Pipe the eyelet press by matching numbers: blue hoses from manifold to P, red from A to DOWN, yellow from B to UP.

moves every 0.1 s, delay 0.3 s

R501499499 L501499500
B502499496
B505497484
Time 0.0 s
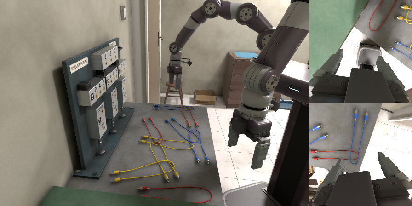C525 R528614556500600500469500595094e570505537 L563601377500600500470500595094e604490393

B510494468
R500500501 L500500500 B516490453
B520487442
B522486434
B523485429
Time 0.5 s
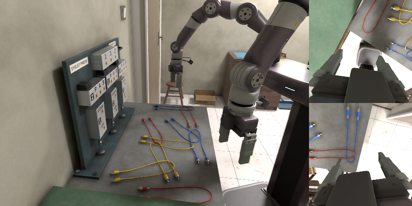C525 R531614565500600500475500597094e571505542 L554601384500600500476500597094e598490397

B523485429
B522485433
B519487441
B516490452
B511493466
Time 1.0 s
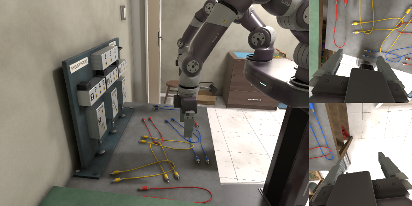C525 R544614596500600500498500600094e579505566 L526601414500600500498500600094e570490418

B506496482
hold
hold
hold
hold
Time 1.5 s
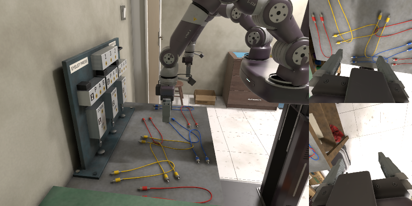C525 R557614616500600499513501599094e587505580 L511601439500600500514500599094e555490436

hold
hold
hold
hold
R501501499 L501502499
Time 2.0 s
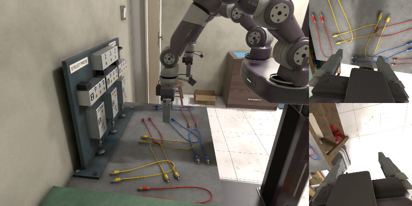C525 R557614616500600500513500599094e587505580 L511601439500600500514500599094e555490436

R501508499e499510500 L501508499e499510500
R500516499e499518500 L501516499e500518500
R500523499e499524500 L501523499e499524500
R501524499e499525501 L500525499e497525500
R501523499e499524501 L500524499e498524500
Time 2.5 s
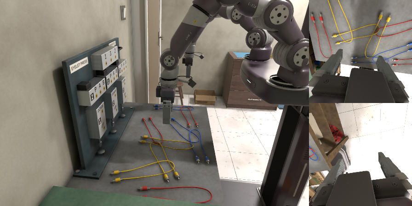C525 R557617615500600500513500599094e587507580 L512604439500600500514500599094e555492436

R501521499e499522500 L501521499e499523500
R501519499e500522500 L501520499e500521500
R501518499e500520500 L501518499e500521500
R501514499e501517499 L501514499e502518500
L501507499e502510500
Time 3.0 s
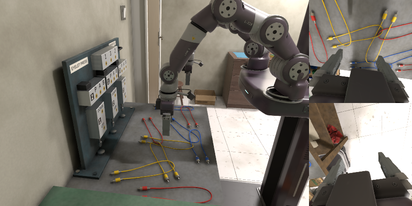C525 R557630615500600500513500599094e587519580 L511617439500600500514500599094e555504436

hold
hold
hold
hold
R494499486500500501460 L500499498497497507500
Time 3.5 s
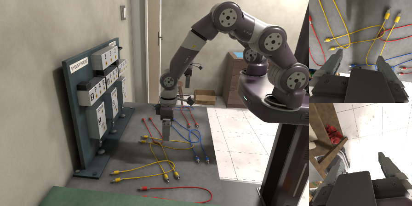C525 R557635615500600500513500599094e587526580 L511622439500600500514500599094e556511436

R488498470501500502460 L500498495495495514500
R482496455501500504460 L500497494496495518500
R478495446501500506473 L500497495498495519500
R475495442501501507500 L500498498501497516500
R475496441500501507500 L500498501503498512500
R475496441500500508500 L500498500504499510500
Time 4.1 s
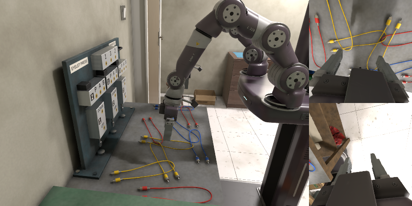C525 R552634604497600501513500599045e584522574 L511622437483598494508507599094e559507437

R474495441501500509500 L501498499505500509500
R474495441501501510500 L502499499508500510500
R474495441501501510500 L502499500512500511500
R474495441501501510500 L502498502519501512500e509506482
R473495441501500510500 L502496503526502513500
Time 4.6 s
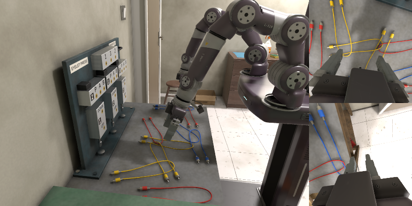C525 R539633574484599503514499599028e578515556 L510621437461592498503503600094e570509435

R472495441501500510500 L503495504532502510500
R471494440501501510500 L505494503534503507500
R472494440501501510500 L510495500526503503500
R472494441501500511500 L512495497516502501500
R473495441500500511500 L509497498507501500500
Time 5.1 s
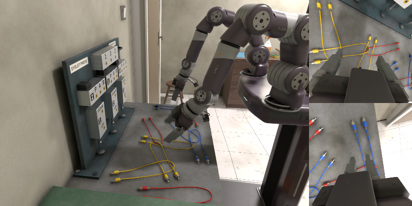C525 R526631543467594507516499599028e575514535 L511619438443576532507466594094e573513424

R473495441500500510500
R473495441501500509500 L501499500
R473496441501500509500 L500499500
R474497441501500508500
R474498441501500507500
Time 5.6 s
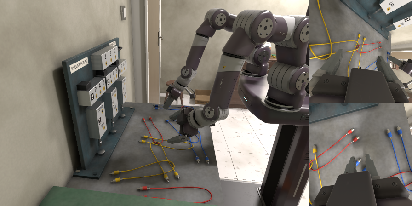C525 R512629511451586510518499598028e570517513 L515617438443563552511443581094e570516415

R475500442500500507500
R477504445500500506500
R483512460500500504500
R491518478
R496513492
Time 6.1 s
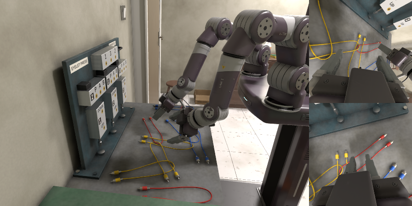C525 R498628480440579513519499598028e568526492 L514617437443563552511443581094e570516415

R498504498499499501500
hold
R501499500
hold
hold
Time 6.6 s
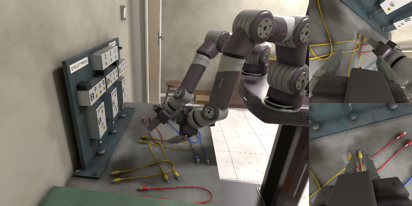C525 R493634469437577513520499598028e566536485 L514617437443563552511443581094e570516415

hold
R501498501
R501498502 L502498501
hold
hold
hold
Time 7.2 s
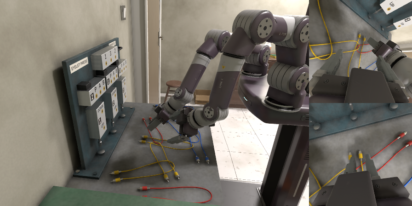C525 R493634469437577512519500598028e567536485 L514617437443563552511443581094e570516415

R489515501500502500500
R478529502500503500500
R479533503
R487527503500501501500
R495519502
R500511500 L502499501
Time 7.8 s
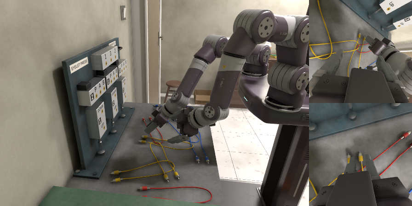C525 R488640469438577514521499598028e564544485 L515617437443563552511443581094e570516415

R501507500
hold
hold
hold
R504502500
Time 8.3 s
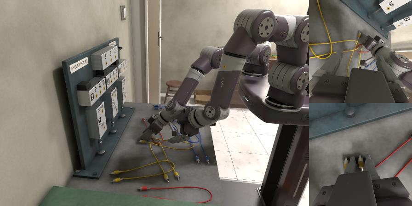C525 R485648470437576515523500597027e562554485 L515617438443563552511443581094e570516415

R507499499
hold
R505500500
hold
hold
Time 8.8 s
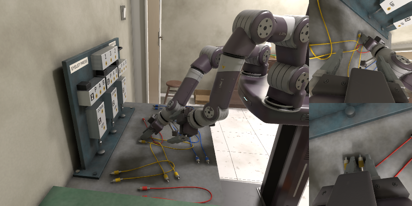C525 R485648469437576515523500597028e562553485 L514618437443563552511443581094e570516415

hold
R502500501500500499472
hold
R502500501500500500500
hold
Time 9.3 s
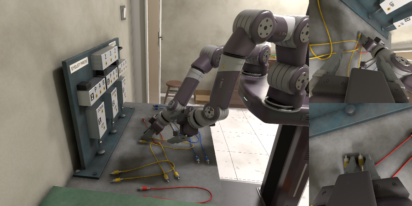C525 R486648469437576515522500597028e562553485 L515617437443563552511443581094e570516415

R501500501
hold
hold
R501486501
R502470501500500501500
R505452498500499503500
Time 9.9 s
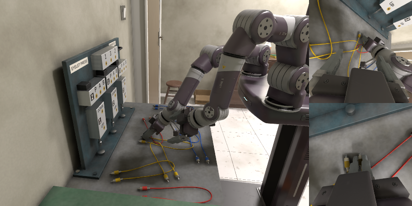C525 R486648469437576514522500598012e562553485 L515617437443563552511443581094e570516415

R511443496501499505500
R516439494501499508500
R519439494501499509500
R519439493501499510500
R518438493500500512500
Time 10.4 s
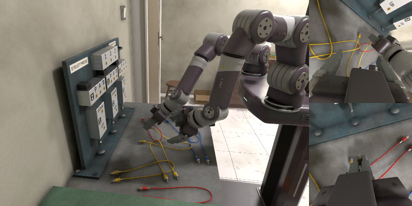C525 R488634468435575514521500598012e566537485 L515617437443563552511443581094e570516415

R516438493500500513500
R514437494500499513500
R512436495499500514500
R511435496499500514500
R510434496499500514500
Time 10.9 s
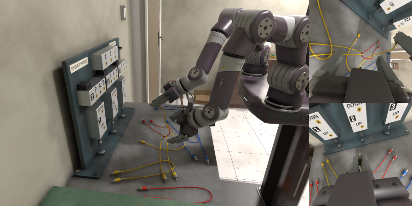C525 R498599464421560513519504598012e580514486 L515617437443563552511443581094e570516415

R509434496498500514500
R508434496497501514500
R508434497497501514500
R508435498496501513500
R508436498496501512500
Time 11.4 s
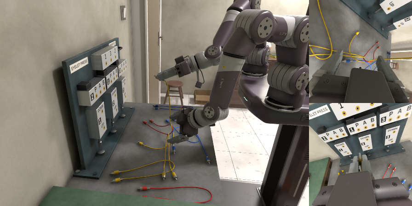C525 R503569462410541511516509598012e594498491 L515617437443563552511443581094e570516415

R507437498496502511500
R506436498497502511500
R505437499497501509500
R504440500497501507500
R503451501498500505500
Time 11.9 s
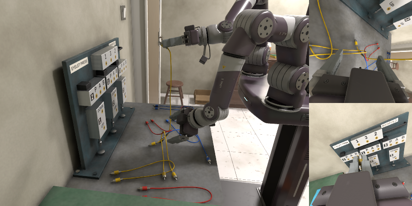C525 R507532460402519511515520597011e605489498 L515617437443563552511443581094e570516415

R502465501
R501481501
hold
hold
hold
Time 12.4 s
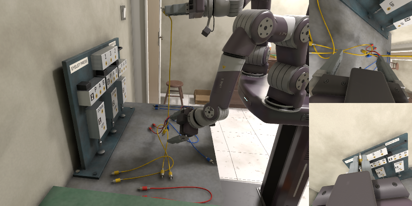C525 R508505459401509511513526596011e610485503 L515617437443563552511443581094e570516415

hold
hold
hold
R502499502
hold
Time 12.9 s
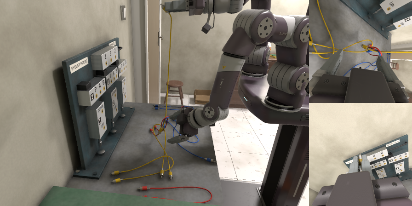C525 R508504459401508511513525596011e611485504 L515617437443563552511443581094e570516415

hold
hold
hold
hold
hold
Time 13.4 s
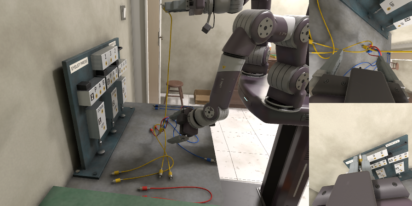C525 R508504460401508511513525596011e611485504 L515617437443563552511443581094e570516415

hold
hold
hold
hold
hold
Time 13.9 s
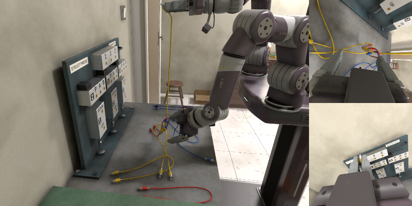C525 R508504460401508511513525596011e611485504 L515617437443563552511443581094e570516415

hold
hold
hold
hold
hold
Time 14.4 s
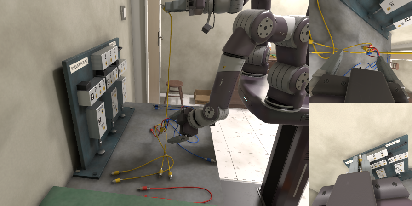C525 R508504460401508511513525596011e611485504 L515617437443563552511443581094e570516415

hold
hold
hold
hold
hold
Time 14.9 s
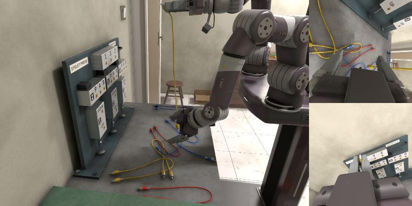C525 R508504460401508511513525596011e611485504 L515617437443563552511443581094e570516415

hold
hold
hold
hold
hold
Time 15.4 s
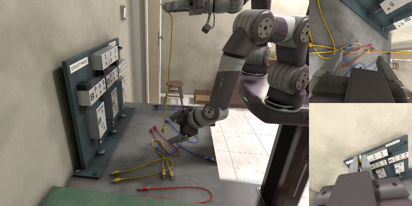C525 R508504460401508511513525596011e611485504 L515617437443563552511443581094e570516415

hold
hold
hold
hold
hold
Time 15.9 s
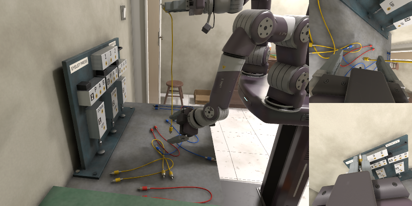C525 R508504460401508511513525596011e611485504 L515617437443563552511443581094e570516415

hold
hold
hold
hold
hold
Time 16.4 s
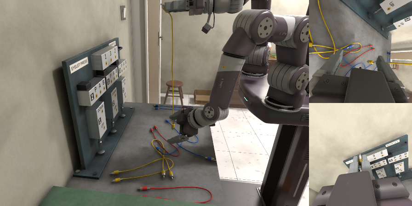C525 R508504460401508511513525596012e611485504 L515617437443563552511443581094e570516415

hold
hold
hold
hold
hold
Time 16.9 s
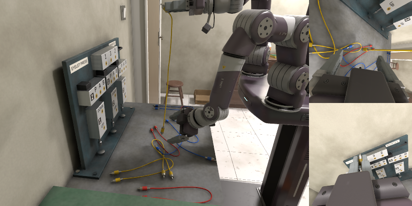C525 R508504460401508511513525596012e611485504 L515617437443563552511443581094e570516415

hold
hold
hold
hold
hold
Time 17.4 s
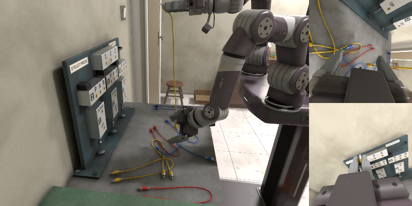C525 R508504460401508511513525596012e611485504 L515617437443563552511443581094e570516415

hold
hold
hold
hold
hold
